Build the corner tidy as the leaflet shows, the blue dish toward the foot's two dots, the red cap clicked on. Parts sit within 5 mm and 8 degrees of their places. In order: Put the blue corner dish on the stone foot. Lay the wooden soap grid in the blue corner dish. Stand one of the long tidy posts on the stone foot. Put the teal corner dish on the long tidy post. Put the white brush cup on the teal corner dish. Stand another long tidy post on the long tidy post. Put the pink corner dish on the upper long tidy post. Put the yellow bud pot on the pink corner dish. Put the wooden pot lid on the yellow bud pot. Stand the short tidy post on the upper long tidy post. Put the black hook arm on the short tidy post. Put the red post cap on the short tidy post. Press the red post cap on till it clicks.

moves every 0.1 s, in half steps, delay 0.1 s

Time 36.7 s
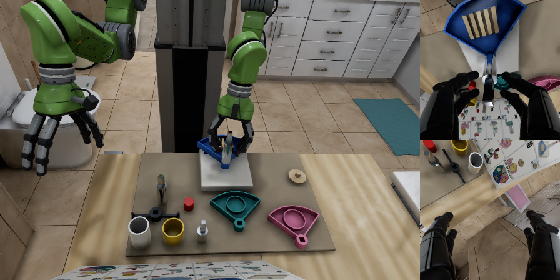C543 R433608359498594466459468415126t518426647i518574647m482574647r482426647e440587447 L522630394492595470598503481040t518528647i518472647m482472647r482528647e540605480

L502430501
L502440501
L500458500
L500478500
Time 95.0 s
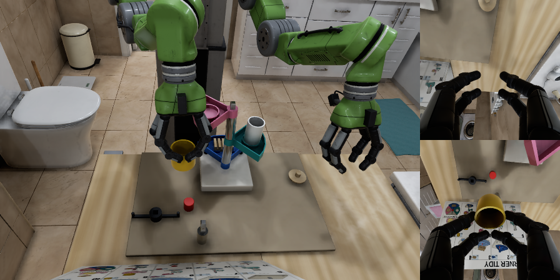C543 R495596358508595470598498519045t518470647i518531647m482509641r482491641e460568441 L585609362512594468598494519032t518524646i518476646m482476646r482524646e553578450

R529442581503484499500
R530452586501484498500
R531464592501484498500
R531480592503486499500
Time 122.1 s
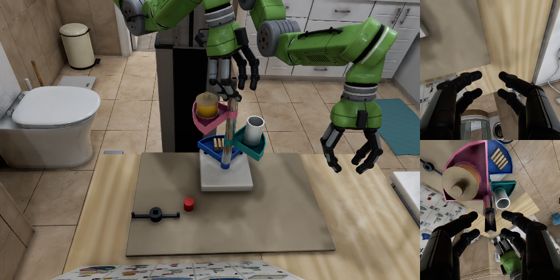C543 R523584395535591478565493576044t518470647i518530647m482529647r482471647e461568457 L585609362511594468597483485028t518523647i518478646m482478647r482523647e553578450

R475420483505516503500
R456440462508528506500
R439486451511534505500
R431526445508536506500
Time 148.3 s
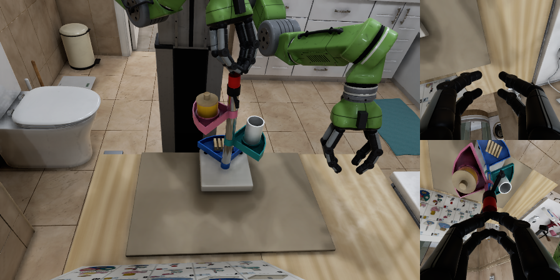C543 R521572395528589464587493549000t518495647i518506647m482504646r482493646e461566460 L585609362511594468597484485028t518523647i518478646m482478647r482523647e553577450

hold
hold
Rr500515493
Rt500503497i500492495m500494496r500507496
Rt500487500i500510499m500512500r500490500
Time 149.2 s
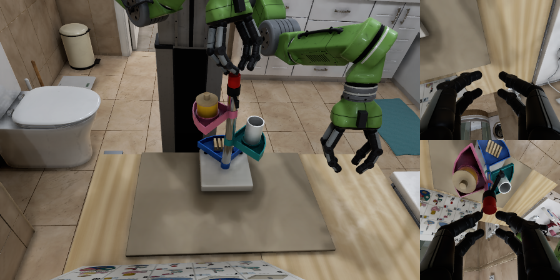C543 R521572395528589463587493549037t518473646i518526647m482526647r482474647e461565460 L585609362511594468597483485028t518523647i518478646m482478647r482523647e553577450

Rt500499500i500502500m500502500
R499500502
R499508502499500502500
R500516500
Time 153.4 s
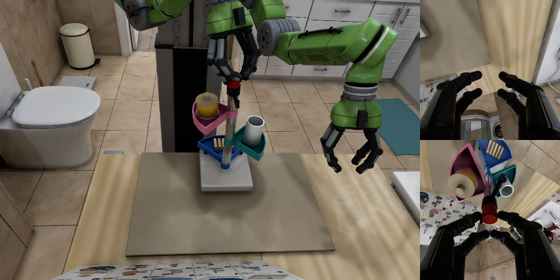C543 R522578394527589464587494549029t518477647i518522647m482509642r482490642e461568460 L585609362511594468597483485028t518523647i518478646m482478647r482523647e553577450

Rt500492500i500508500m500519504r500483504
Rt500496500m500515503r500486503
Rm500508502r500492502
Rm500504501
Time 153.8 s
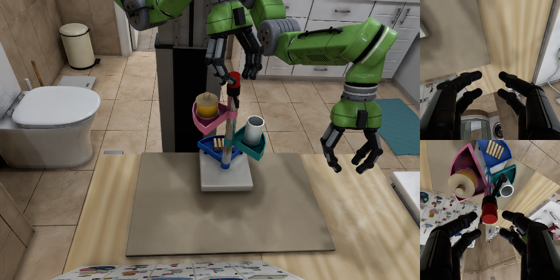C543 R522578394526589464587494549044t518470647i518530647m482527646r482473646e461568460 L585609362511594468597483485028t518523647i518478646m482478647r482523647e553577450

hold
hold
R496476502m500501500r500499500
R493454500
R470448487500504500500
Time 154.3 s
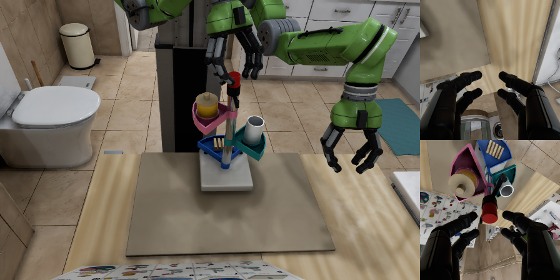C543 R521573394527589464587494549044t518470647i518530647m482529647r482471647e462566459 L585609362511594468597483485028t518523647i518478646m482478647r482523647e553577450

R443458473502508504500
R418484463504508505500e481488485 Le501498498
R406510457504508505500
R404526453504510505500
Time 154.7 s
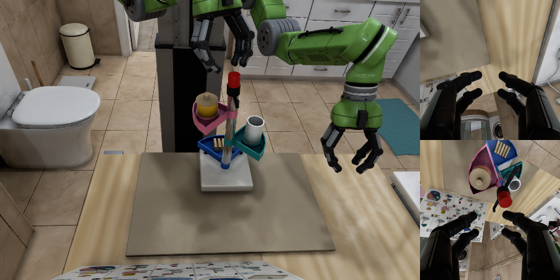C543 R506569386522591464590495544044t518470647i518530647m482530647r482470647e458563457 L585609362511594468598484485028t518523647i518478646m482478647r482523647e553577450

R405534454503510507500
R407538455501510506500
R409542456501510506500
R410544458501510506500
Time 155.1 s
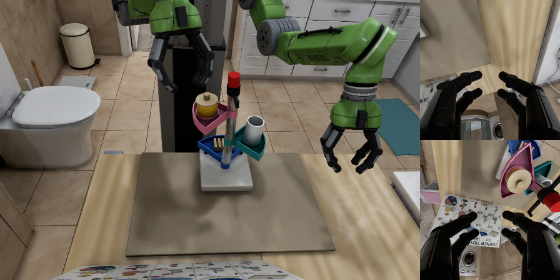C543 R486578376516592465593498537044t518470647i518530647m482530647r482470647e452567455 L584609362511594468597484485028t518523647i518478646m482478647r482523647e553577450

R412548459502510508500
R414552460502510508500
R415554461501510506500
R415560461501512506500
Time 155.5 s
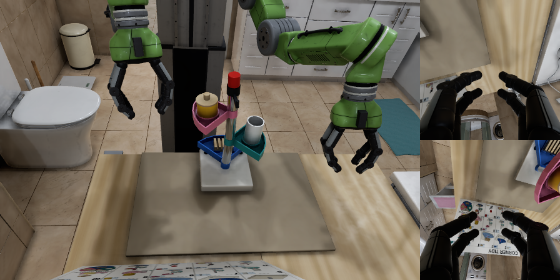C543 R469588368510593466595501532044t518470647i518530647m482530647r482470647e447572452 L584609362511594468597483485028t518523647i518478646m482478647r482523647e553577450

R421562463500510507500
R434566469498508506500
R448564476498508506500
R469550486499508504500
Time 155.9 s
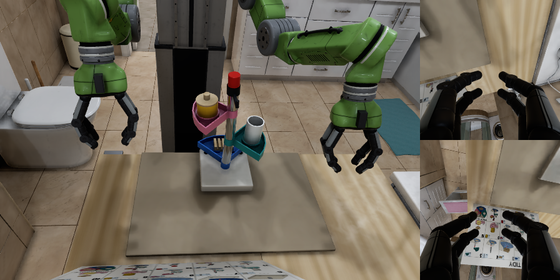C543 R453602360505594467597504525044t518470647i518530647m482530647r482470647e444577450 L584609362511594468597483485028t518523647i518478646m482478647r482523647e553577450

R486534495
R497518501498502503500
hold
hold
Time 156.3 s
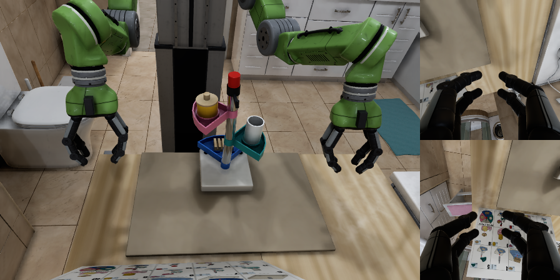C543 R450608358502594466597506523044t518470647i518530647m482530647r482470647e444579451 L584609362511594468597483485028t518523647i518478646m482478647r482523647e553577450

hold
hold
hold
hold
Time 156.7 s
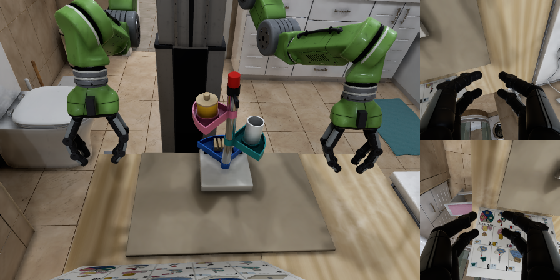C543 R450608358502594466597506522044t518470647i518530647m482530647r482470647e444579451 L584609362511594468597483485028t518523647i518478646m482478647r482523647e553577450

R501500503
hold
hold
R499498502
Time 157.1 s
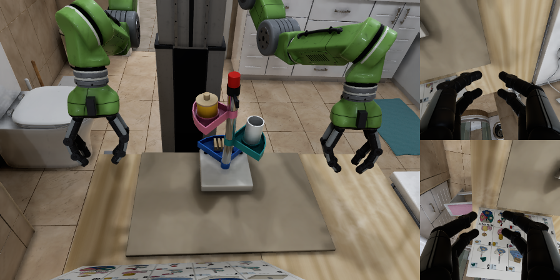C543 R450608358502594466597506522044t518470647i518530647m482530647r482470647e444579451 L584609362511594468597483485028t518523647i518478646m482478647r482523647e553577450

done
